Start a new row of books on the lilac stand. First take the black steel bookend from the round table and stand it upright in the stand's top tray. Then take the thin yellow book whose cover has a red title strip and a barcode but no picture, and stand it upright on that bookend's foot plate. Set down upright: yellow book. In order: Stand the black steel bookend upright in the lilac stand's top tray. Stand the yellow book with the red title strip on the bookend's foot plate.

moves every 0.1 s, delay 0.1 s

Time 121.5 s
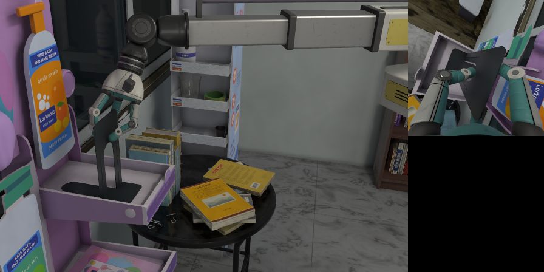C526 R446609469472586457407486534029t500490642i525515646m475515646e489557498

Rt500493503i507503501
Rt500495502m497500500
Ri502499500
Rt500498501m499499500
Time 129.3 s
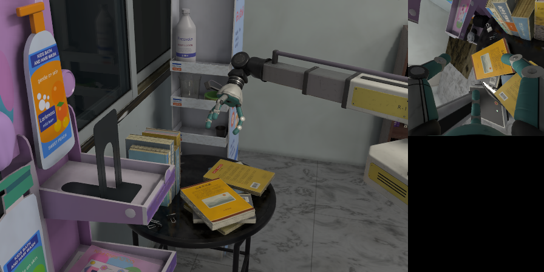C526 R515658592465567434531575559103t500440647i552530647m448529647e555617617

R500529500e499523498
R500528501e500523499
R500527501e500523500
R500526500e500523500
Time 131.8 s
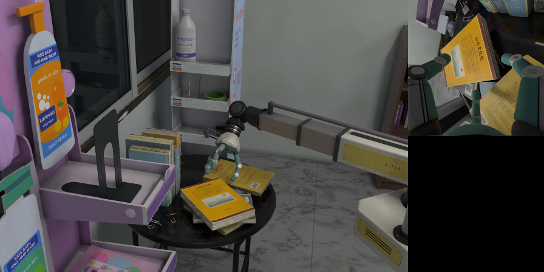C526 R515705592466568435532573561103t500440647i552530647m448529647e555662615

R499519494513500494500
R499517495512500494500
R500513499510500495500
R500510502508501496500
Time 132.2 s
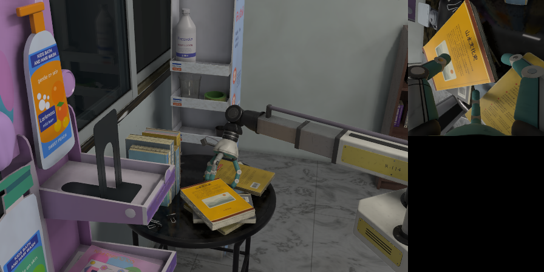C526 R515712590473581448537559572103t500440647i552530647m448529647e551662607

R501505508504506498500
R500502514502510499500
R501500519500514500500
R500500521500515500500i500502500m500501500
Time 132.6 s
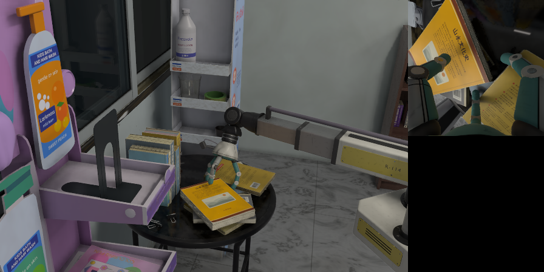C526 R515715593472585455544553573103t500440647i552528647m448529647e552662606

R501500521500515500500i500503500
R501500521500515500500
R502500521500515500500
R503500520500514500500
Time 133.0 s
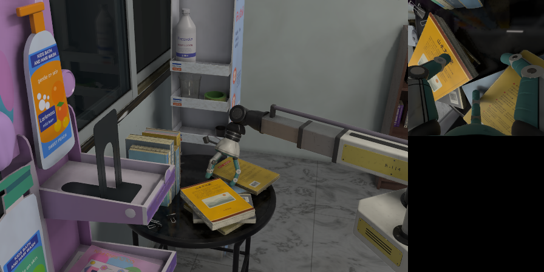C526 R515715602464585462559552562103t500441647i552529647m449530647e556662609

R503500516500511500500i501503500
R502500511500508500500i501504499
R500500506
R500500502
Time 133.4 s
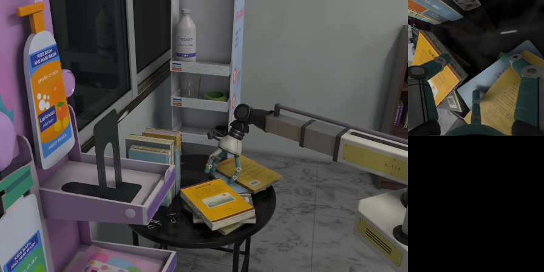C526 R515715608458585468568552552103t500441647i551529647m449530647e560662612

hold
hold
R499497499498500502500i502503500
R499494499496500504500
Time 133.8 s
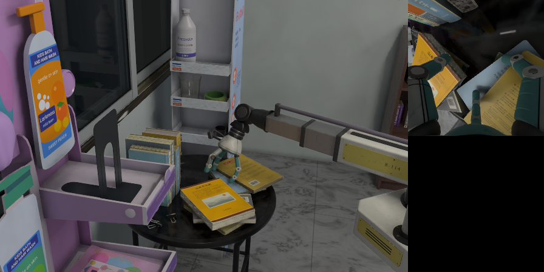C526 R515715609458585469568552551103t500441647i552530646m449530647e560662612

R499488499494500507500i501500500
R500483501492500510500i500498500
R508481507490500511500
R517481515489500510500
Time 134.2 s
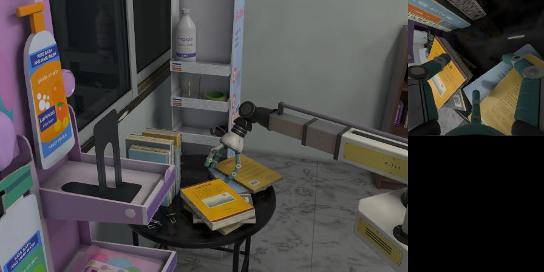C526 R515709609449577462562564546104t500440647i553531646m449530647e564662615

R525479521489500510500
R531476524488499511500
R535474525488499512500
R537472525488499513500
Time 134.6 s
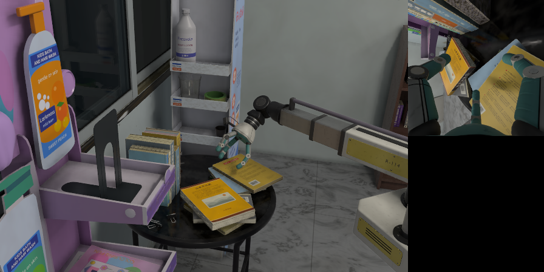C526 R525700617439561450551579535104t500440647i553531646m449530647e577662627

R539471524489499513500
R541470523490499513500
R543469522490499513500
R545468522491499514500
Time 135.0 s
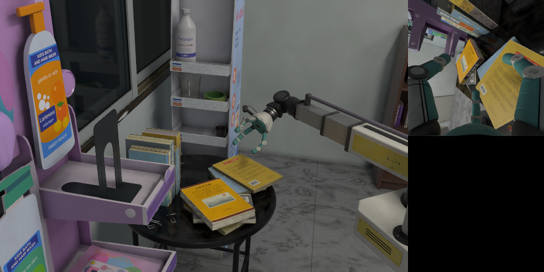C526 R541688627430541442535591522104t500440647i553531646m449530647e595663640

R544470520492499513500
R541473517493500512500
R535477513494500510500
R528482510496499508500
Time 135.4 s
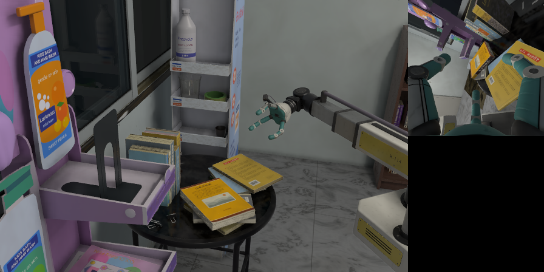C526 R559676634424521438517598512104t500440647i553531646m449530647e613663649

R518488506497499505500
R511493504498500503500
R505496502
hold
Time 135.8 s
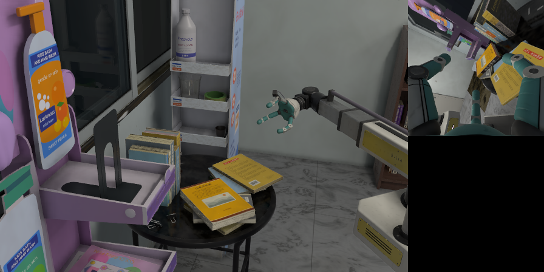C526 R566671637423514437511599509104t500440647i553531646m449530647e621663652

hold
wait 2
R500503500
R500508500e500508500
R500514500e500514500
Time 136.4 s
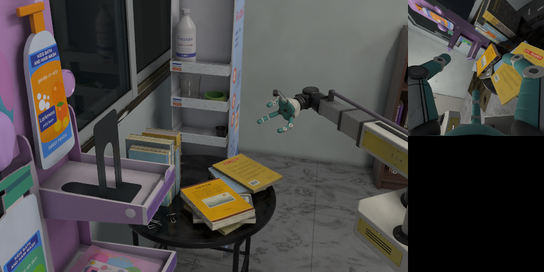C526 R566671637423514437511599508104t500440647i553531646m449530647e621663652

R500520500e500519500
R500525500e499522500
R500530500e499524500
R500529500e499524500
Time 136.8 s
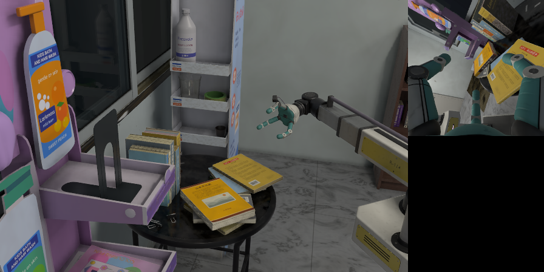C526 R566679637424514437511599509104t500440647i553531646m449530647e621670652

R500528500e499523500
R500526500e500523500
R500527500e499523500
R500526500e500523500
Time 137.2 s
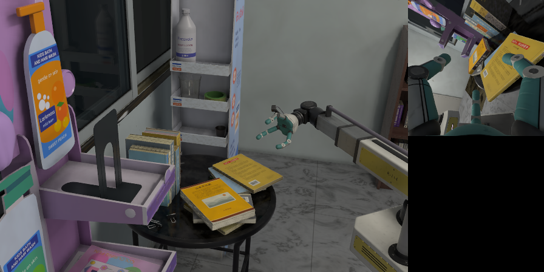C526 R566689637424515437512599510104t500440647i553531646m449530647e621680652

R500526500e500523500
R500527500e500523500
R500526500e500523500
R500526500e500523500
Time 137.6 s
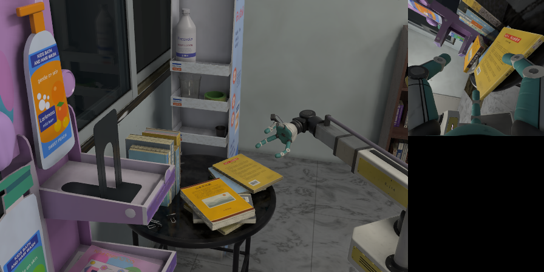C526 R566700637424515437512599510104t500440647i553531646m449530647e621690652

R500525500e500523500
R500526500e500523500
R500526500e500523500
R500525500e500523500
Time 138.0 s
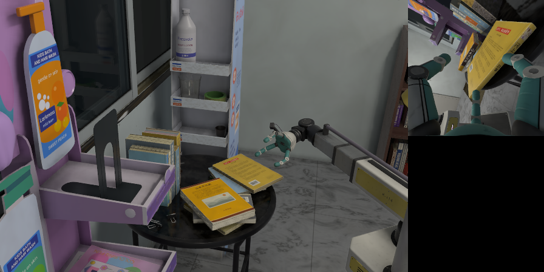C526 R566709637424515437512599509104t500440647i553531646m449530647e621700652

R500522500e500523501
R500517500e500520501
R500510500e500512501
hold
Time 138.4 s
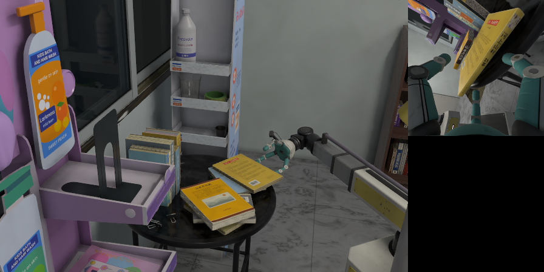C526 R566718637424514437511599509104t500440647i553531646m449530647e621710652

hold
hold
hold
R497500497
R494500494500501500500
